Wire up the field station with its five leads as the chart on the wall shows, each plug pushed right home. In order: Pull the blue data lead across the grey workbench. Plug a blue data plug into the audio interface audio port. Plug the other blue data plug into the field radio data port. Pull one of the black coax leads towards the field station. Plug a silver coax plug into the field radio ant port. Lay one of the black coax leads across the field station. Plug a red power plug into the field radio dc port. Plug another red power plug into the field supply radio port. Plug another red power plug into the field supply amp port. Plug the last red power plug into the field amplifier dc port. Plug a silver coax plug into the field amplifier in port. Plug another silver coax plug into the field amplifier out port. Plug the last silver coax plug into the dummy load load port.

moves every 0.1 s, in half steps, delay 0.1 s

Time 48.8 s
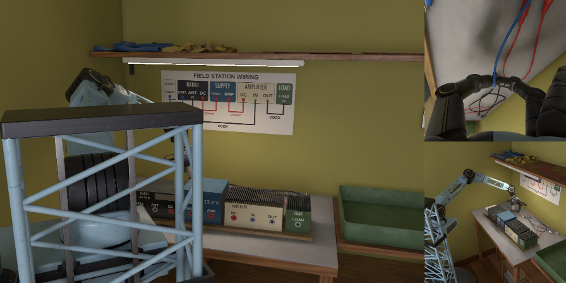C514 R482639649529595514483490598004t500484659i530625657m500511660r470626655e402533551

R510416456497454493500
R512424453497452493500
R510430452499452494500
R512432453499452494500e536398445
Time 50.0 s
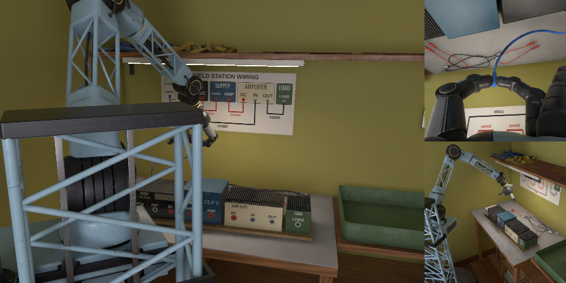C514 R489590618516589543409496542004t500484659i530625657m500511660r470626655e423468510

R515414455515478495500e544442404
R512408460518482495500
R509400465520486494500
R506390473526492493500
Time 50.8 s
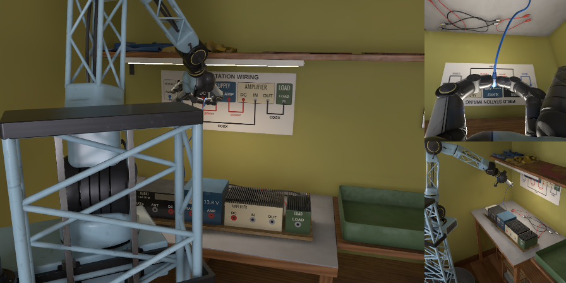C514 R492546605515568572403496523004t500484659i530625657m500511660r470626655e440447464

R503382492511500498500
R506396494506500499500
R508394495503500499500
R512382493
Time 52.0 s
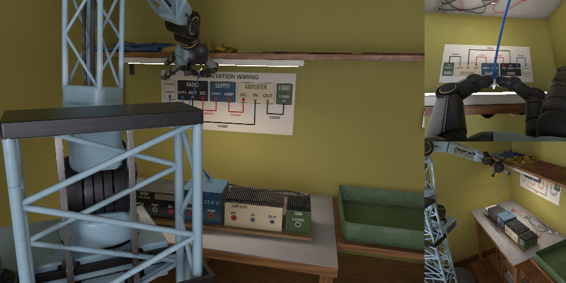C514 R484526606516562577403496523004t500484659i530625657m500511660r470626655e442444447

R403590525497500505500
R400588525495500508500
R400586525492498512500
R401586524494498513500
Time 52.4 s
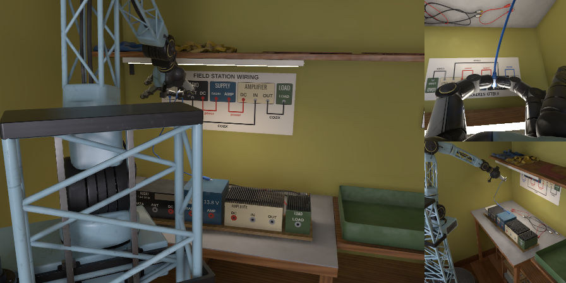C514 R463545612513565575403492524004t500484659i530625657m500511660r470626655e436445458

R405586521491498513500
R405588521490498515500
R419584518489496517500
R445568512487496516500
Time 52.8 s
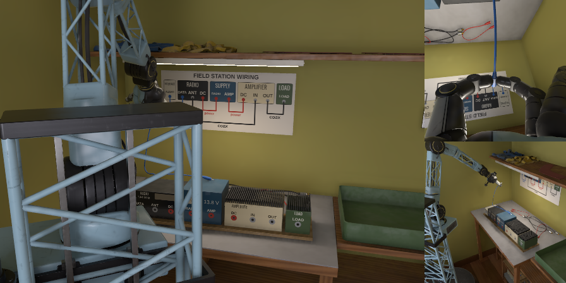C514 R441567617504571570404483523004t500484659i530625657m500511660r470626655e431450475

R461554505487496516500e524514544
R465550506488494514500e527514539
R471550505488494514500e533514541
R476550504487494516500e539516542
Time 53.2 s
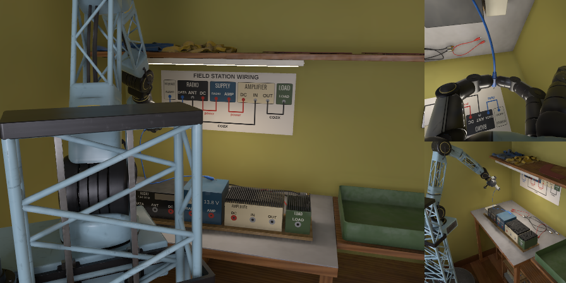C514 R433578619496577564406476523004t500484659i530625657m500511660r470626655e434452482

R477550502486494517500e544518543
R477550502486494517500e543520545
R474558500485492519500e548526551
R470570495483490522500e558534557
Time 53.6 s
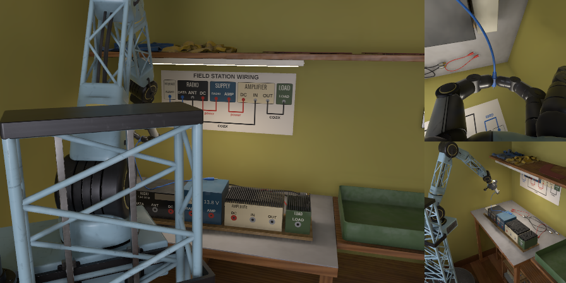C514 R427591619482582554409465522004t500484659i530625657m500511660r470626655e444458495

R471574486484490525500e566538555
R473564468486490525500e572530540
R474552452489492524500e577524524
R477544444490492522500e579522514
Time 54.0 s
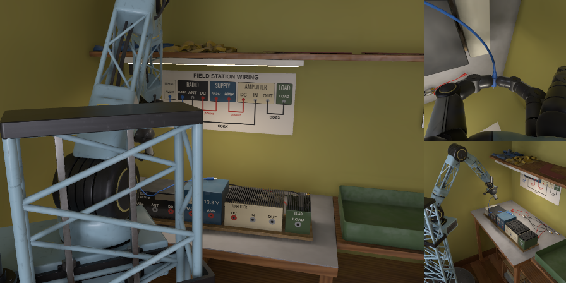C514 R420606612465583544415452521004t500484659i530625657m500511660r470626655e458464503

R481536437494492520500e578520501
R484528430495494518500e580516490
R486524426496496517500e584518488
R487532429497494515500
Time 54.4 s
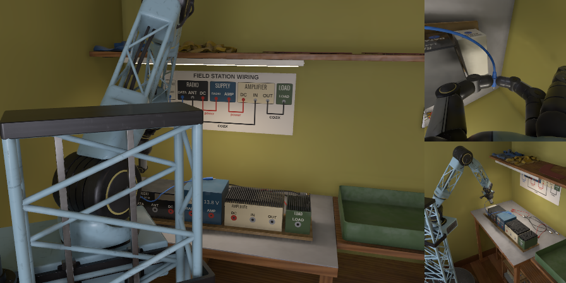C514 R416611600454579540420443520004t500484659i530625657m500511660r470626655e470467503

R488544430497494512500
R489548433497496512500
R492546450
R498548470498498503500
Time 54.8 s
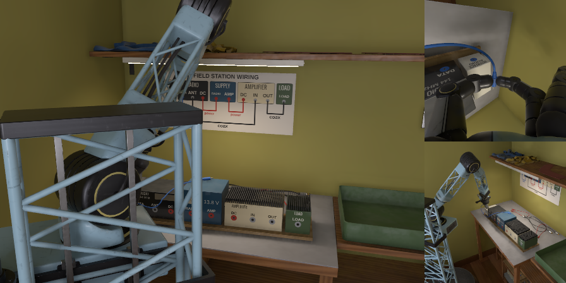C514 R412621585446576537425437518004t500484659i530625657m500511660r470626655e492476502

R496550481
R496550481
R500552481498500499500e573588517
R502562487499500497500e553584525
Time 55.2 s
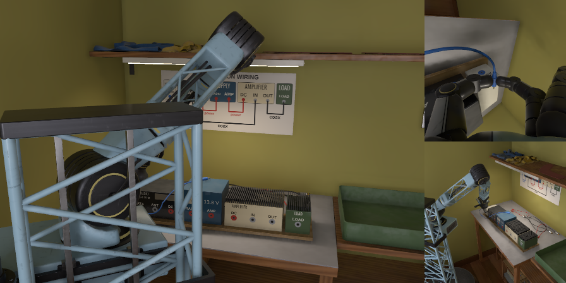C514 R412631580445576536425437518004t500484659i530625657m500511660r470626655e513495506

R498570492499500494500e542586530
R501556496e532570524
R502534497499502497500e517544514
R499514497
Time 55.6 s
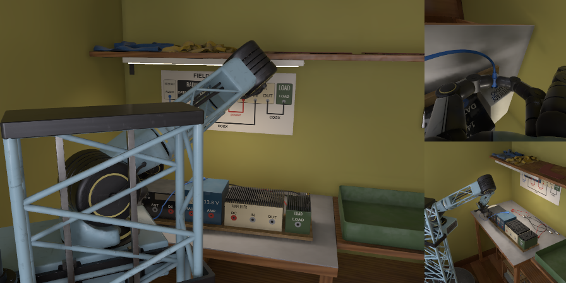C514 R412644579447577535423439518004t500484659i530625657m500511660r470626655e522512511

hold
hold
hold
R500500500501500498500
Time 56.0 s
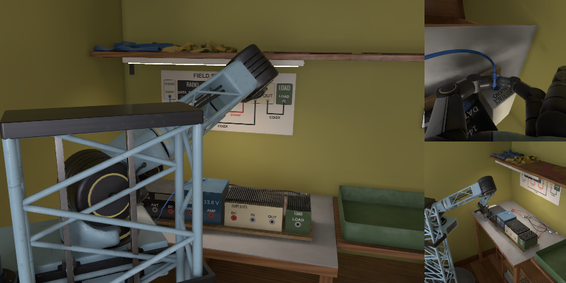C514 R412645578448578535423439519004t500484659i530625657m500511660r470626655e524514512

R500500500
R498500492
R497500483
R497500486
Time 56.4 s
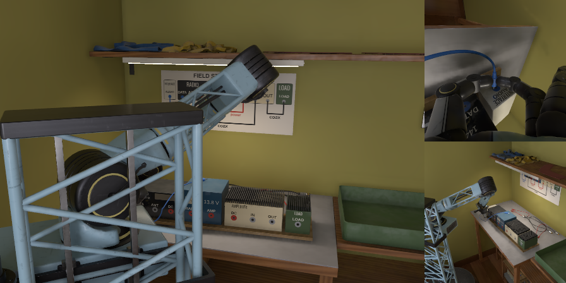C514 R411645577448578536422440519004t500484659i530625657m500511660r470626655e525516511

R497500493
hold
hold
hold
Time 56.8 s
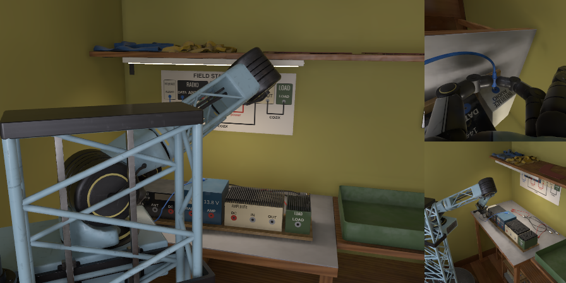C514 R411645576448578536422440519004t500484659i530625657m500511660r470626655e525516511

hold
hold
hold
hold
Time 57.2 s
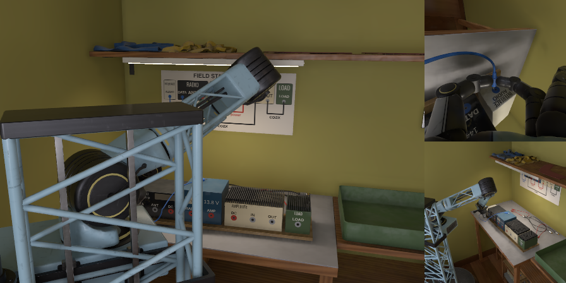C514 R411645576448578536422440519004t500484659i530625657m500511660r470626655e525516511

hold
R497502501496498499500
R495502504493494500500
R492498509493494503500e445448519
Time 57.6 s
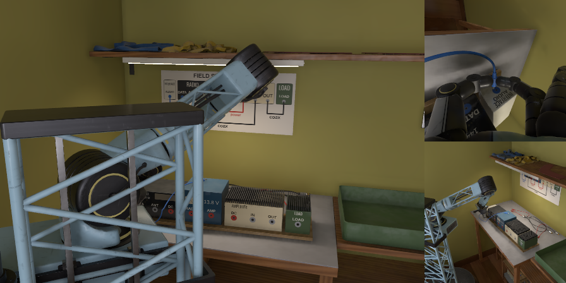C514 R411646576448578534422440519004t500484659i530625657m500511660r470626655e523514512

R495494516496496502500e450454515
R498494513497498501500e459466511
R496498509e476482508
R498502506e488494507
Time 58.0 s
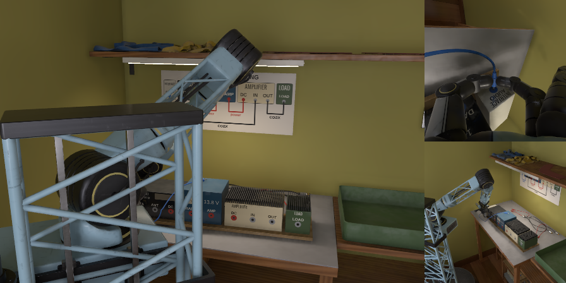C514 R410645579446579530422440519004t500484659i530625657m500511660r470626655e512504515

R501504506e491496506
R498502506
R498502506
R499502504
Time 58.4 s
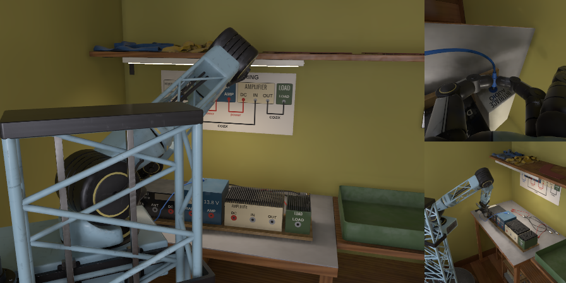C514 R410645580446579530422440519004t500484659i530625657m500511660r470626655e511504516

R499502504
R498500499
hold
hold
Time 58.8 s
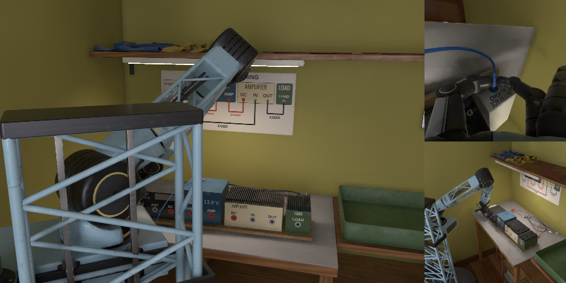C514 R410646580446579530422440519004t500484659i530625657m500511660r470626655e511504517

hold
hold
hold
hold
hold
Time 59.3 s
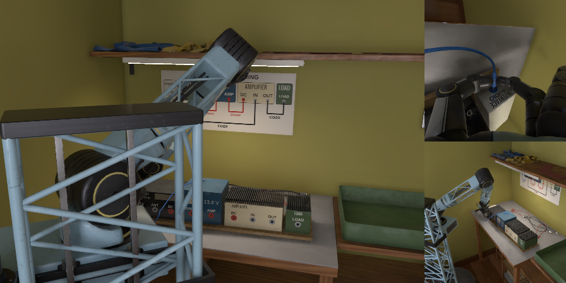C514 R410646580446579530422440519004t500484659i530625657m500511660r470626655e511504517

hold
R501500503
R502498511
R504498519
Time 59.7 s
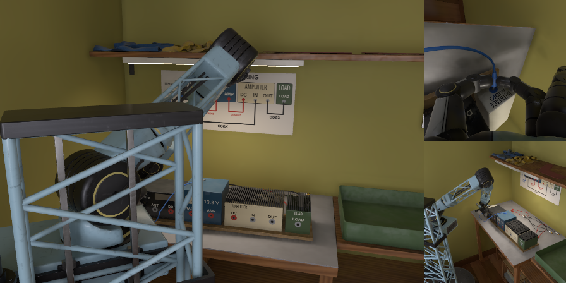C514 R410646580446579530422440519004t500484659i530625657m500511660r470626655e510504517

R503498521
R502498518
R502498516
R502500516
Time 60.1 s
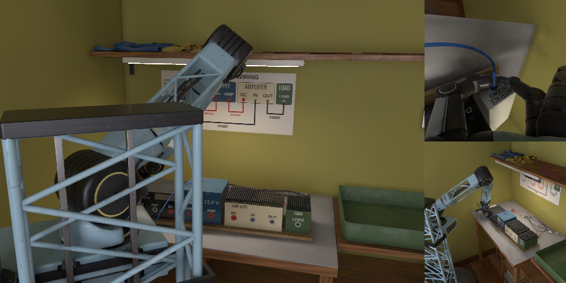C514 R411645582446579530422440519004t500483659i530625657m500511660r470626655e507502518

R501500510503500499500
hold
R501498510
R501498513500500500500
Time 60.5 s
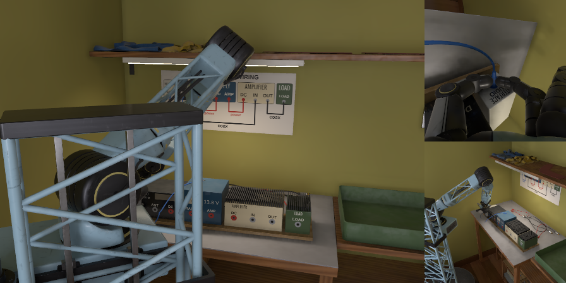C514 R411646583446579530422440519004t500483659i530625657m500510660r470626655e508503518

hold
hold
hold
hold
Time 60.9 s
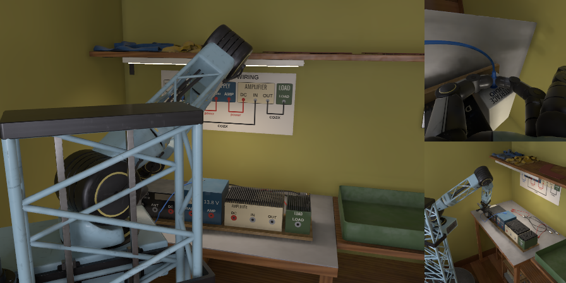C514 R411646583446579530423440519004t500483659i530625657m500510660r470626655e507502518

hold
hold
hold
hold
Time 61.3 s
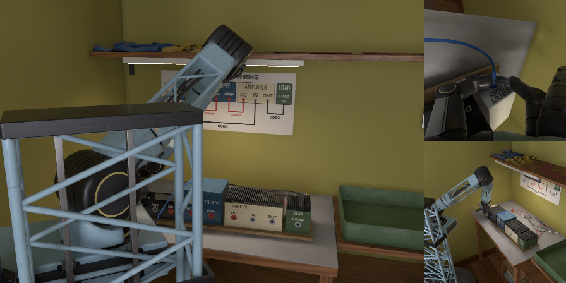C514 R411646583446579530423440519004t500483659i530625657m500510660r470626655e507502518

R499500502t500516489i500501499m500477483
R499498502t500507496m500489494
Rt500499500i500501500m500499500
Ri500501500m500501500
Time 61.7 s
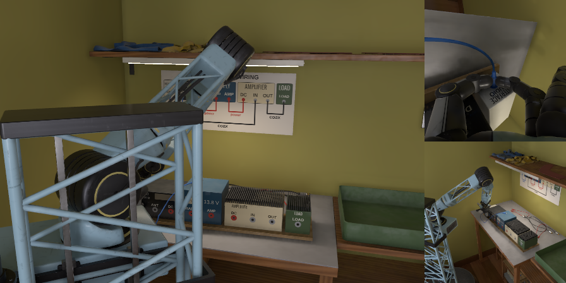C514 R411645583446579530423440519004t500483659i530624658m500510660r470626655e508503518

Rt500499500
Rt500499500m500502500
Rt500497500m500503500
Rt500494499m500507500
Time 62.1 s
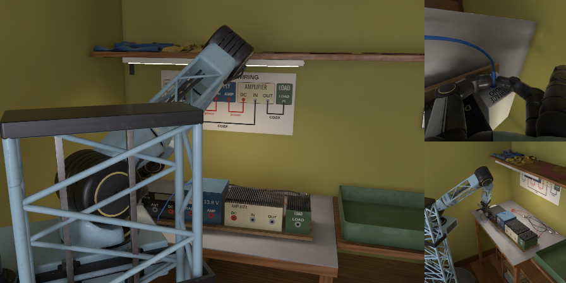C514 R411645584446579530422440519006t500482659i530621661m500511660r470626655e508502518

Rt500490499m500510500r500499501
Rt500493499m500510500
Rt500497499i500505496m500507500
Ri500503497r500499501
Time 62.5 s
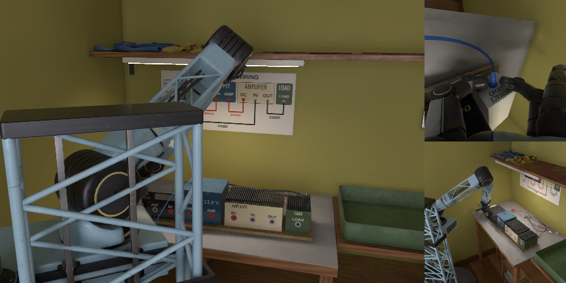C514 R411645584446579530422440519022t500474658i530619662m500520660r470626656e508502518

Ri500504497
Ri500505496
Ri500505496
Ri500504496
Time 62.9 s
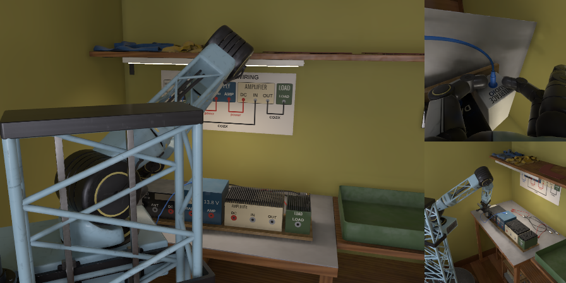C514 R411645584446579530422440519026t500474657i530621661m500523660r470625656e508502518

hold
Ri500502498
Ri500504496
R505492496i500503497m500499500
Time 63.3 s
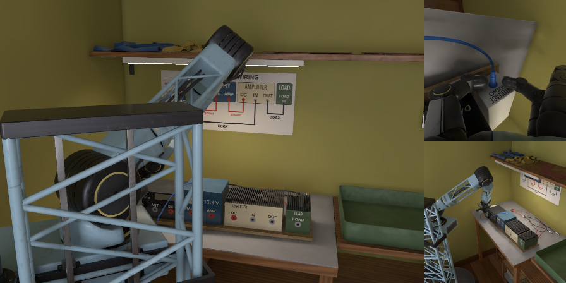C514 R411645584446579530422440519026t500474658i530622660m500523660r470625656e508502518

R514478490t500503499i500501499m500495498r500498502
R530458486501502498500t500502500i500503497m500499500r500500501
R550440485499508494500t500502500i500503497m500497499r500499501e469414441
R561434487498512492500t500499501m500501501r500500499
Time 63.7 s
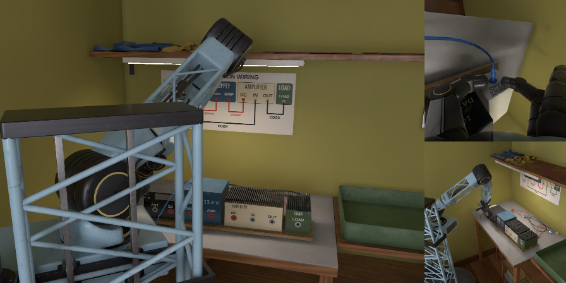C514 R416639582448579532422440520022t500475657i530621660m500521659r470625657e505491510

R565440495497518486500t500500501i500505496
R566448505497524483500t500501500r500504497e421410446
R562458507498524482500t500501500i500504496e414422456
R554468509497522483500i500501499r500504496e410434470
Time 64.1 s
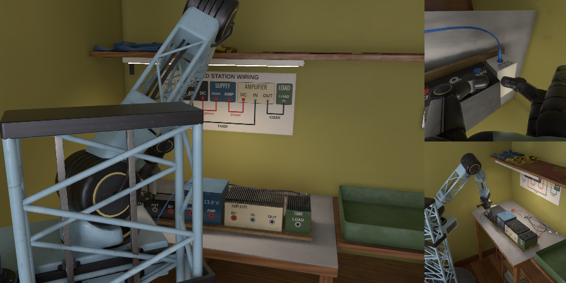C514 R430626581461584537421449533022t500476658i530624657m500521660r470623659e490472497

R546472511495520485500r500501499e405446481
R543474511495518485500e401452483
R541474510495518485500e402460486
R537478510495518485500e409468489
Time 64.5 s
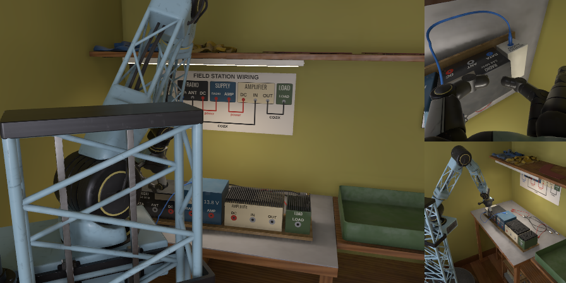C514 R440621583474588539421457544022t500476658i530625657m500521660r470625657e476464494

R533480507494516487500
R532482506495514490500
R532480509496514488500
R533482507496514488500e431488496
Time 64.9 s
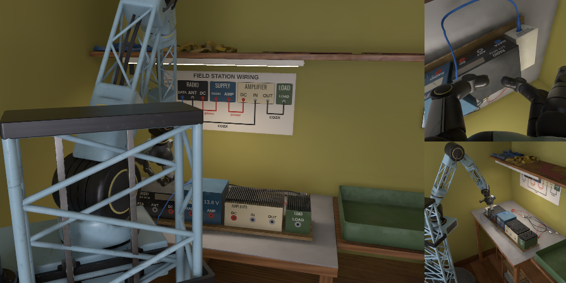C514 R449616585487591539424466556022t500476658i530625657m500521660r470625657e457457491

R533480507494514487500e437490497
R535480509493516488500
R537480510493516488500
R535482509493514488500e451500502
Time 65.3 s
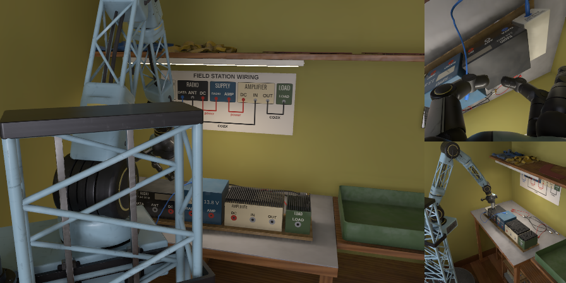C514 R456612586497593536428473564022t500476658i530625657m500521660r470625657e448456491

R535480509493514488500e461500501
R548484510493520486500e462506511
R570494517488526482500e456516534
R582508520486528481500e455528554
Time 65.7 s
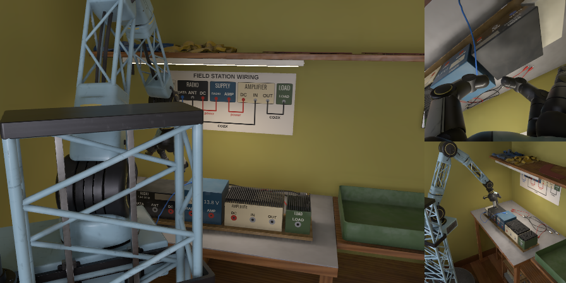C514 R467607588511595530436483575022t500476658i530625657m500521660r470625657e438457494

R573530519489524483500e466536564
R554544512492516487500e477538561
R536538507495508492500e487530546
R517526504498504496500
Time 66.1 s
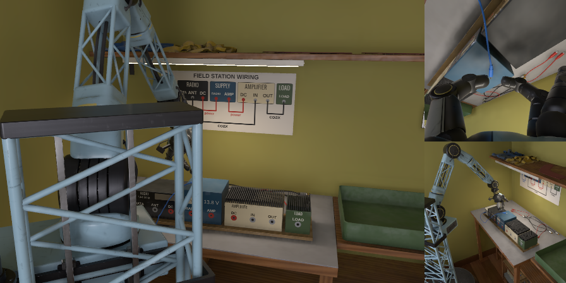C514 R482614591524595520448496585022t500476658i530625657m500521660r470625657e434464505

hold
R500504500
hold
hold
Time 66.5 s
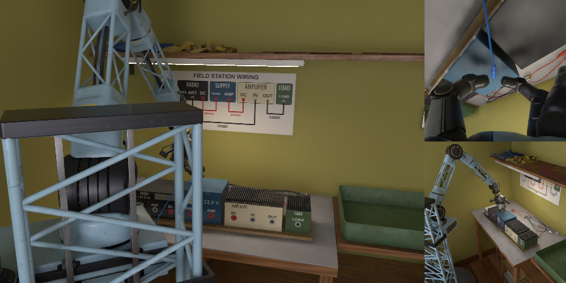C514 R483616591525595519448496586022t500476658i530625657m500521660r470625657e433465507

hold
R498506499500498500500
R498510499500496500500
R500512500
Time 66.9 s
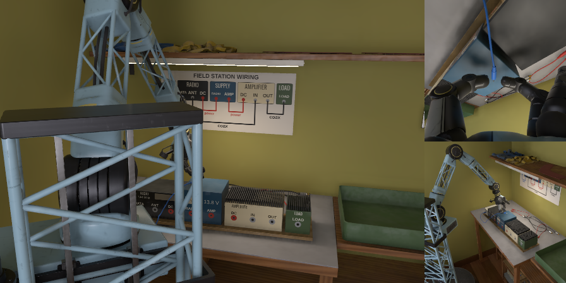C514 R483617591525595519448497585022t500476658i530625657m500521660r470625657e433465507

R500510500
R500512500
R500512500
R500510500
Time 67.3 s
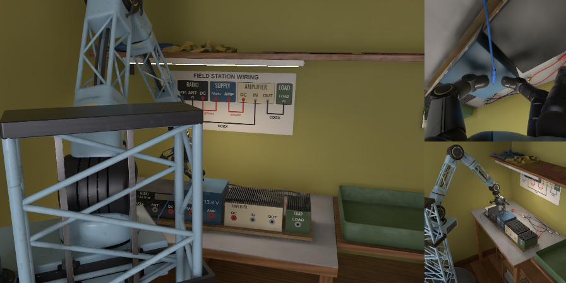C514 R483619591525595519447497585022t500476658i530625657m500521660r470625657e433466509

R500510500
R501510498
R501512498
R500512500
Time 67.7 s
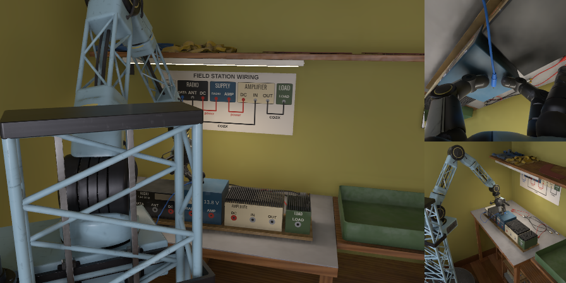C514 R483622591525595519447497585022t500476658i530625657m500521660r470625657e434467510

R500500500
hold
hold
hold
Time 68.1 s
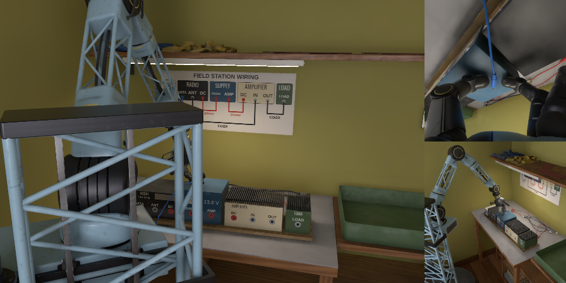C514 R483622591525595519447497585022t500476658i530625657m500521660r470625657e434468511

hold
hold
hold
hold
Rt500503501m500497500
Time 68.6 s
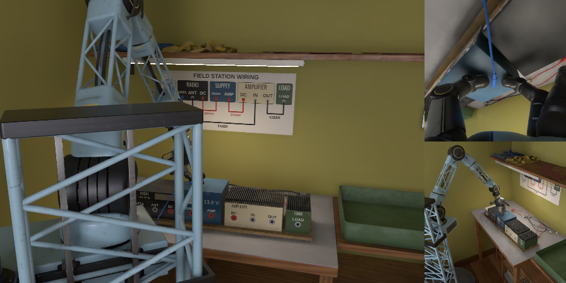C514 R483622591525595519447497585022t500476658i530625657m500521660r470625657e434468511

Rt500505500m500495500
R500498500m500495500
Rt500504500m500495500
R500500500t500503500m500495500
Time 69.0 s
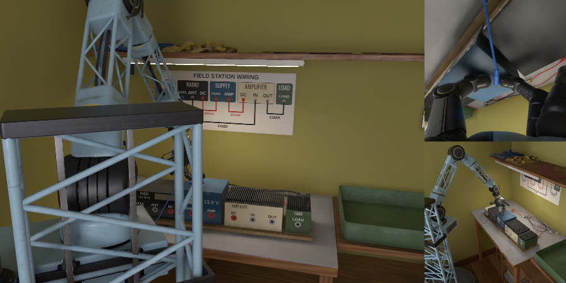C514 R483622591525595519447497585013t500480658i530625657m500517660r470625657e434467511

Rt500503500m500495500
Rt500504500m500495500
Rt500499500m500499500
Rt500505496i500497503m500489493r500497503
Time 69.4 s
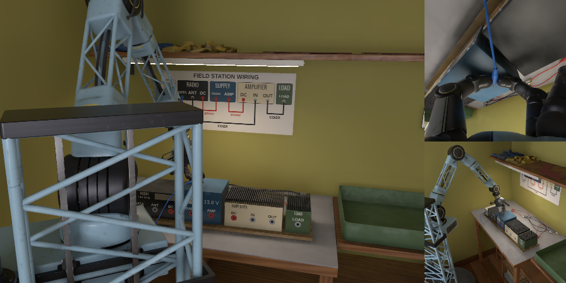C514 R483622591525595519447497585006t500483658i530625657m500513661r470625657e434468511

Rt500512492i500494505m500478485r500493506
Rt500519487i500493506m500471478r500493506
Rt500518488i500492506m500473480r500492506
Rt500517489i500492506m500475483r500492506
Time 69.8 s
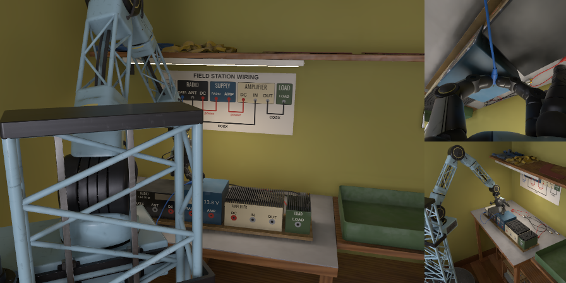C514 R483622591525595519447497585004t500483657i530619662m500511659r470619662e434468511

Rt500514492i500492506m500479487r500492506
Rt500511494i500492505m500484491r500492505
Rt500509495i500492505m500486493r500492505
Ri500492505m500486492r500492505
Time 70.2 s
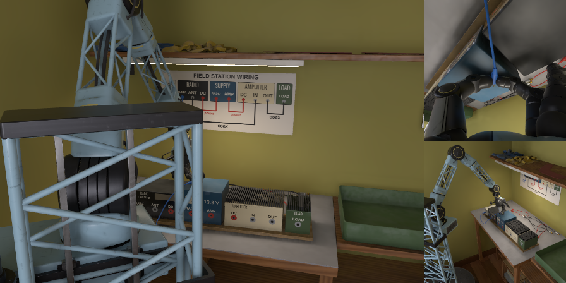C514 R483622591525595519447497585004t500484658i530608670m500511660r470607670e434467511

Ri500492505r500492505
Ri500493504r500493504
hold
hold
